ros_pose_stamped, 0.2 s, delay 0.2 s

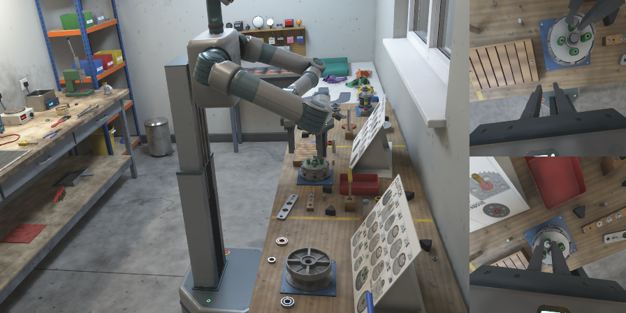R 480 0 112, 0 0 -100, -57 -82 0, 19. L 338 81 109, 0 -1 -100, 0 -100 1, 29. Base. Camera 543 -1889 953, -22 89 -40, 98 20 -10
right_pose: {position: {x: 0.4798, y: -0.0003, z: 0.1120}, orientation: {x: -0.955, y: 0.297, z: 0.002, w: 0.001}}
right_gripper: {position: 0.0188}
left_pose: {position: {x: 0.3383, y: 0.0805, z: 0.1090}, orientation: {x: 1.000, y: 0.000, z: 0.000, w: 0.004}}
left_gripper: {position: 0.0295}
base: {forward: 0.0000, left: 0.0000, turn_left: 0.000}

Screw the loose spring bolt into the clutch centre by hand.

right_pose: {position: {x: 0.4795, y: 0.0019, z: 0.1123}, orientation: {x: -0.979, y: -0.204, z: 0.002, w: 0.000}}
left_pose: {position: {x: 0.3384, y: 0.0807, z: 0.1089}, orientation: {x: 1.000, y: 0.000, z: 0.000, w: 0.004}}
